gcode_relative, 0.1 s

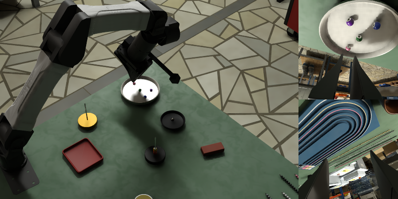R 316 -307 130, 59 3 -81, 22 95 20, 75. L 480 370 40, -18 46 -87, -94 -35 0, 19. Camera 27 -423 898, 37 58 -72, 85 -53 0

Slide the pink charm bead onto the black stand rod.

T2 G91 G1 X-1.0 Y2.5 Z-4.7 A0.0 B0.4 C0.3 S19.4
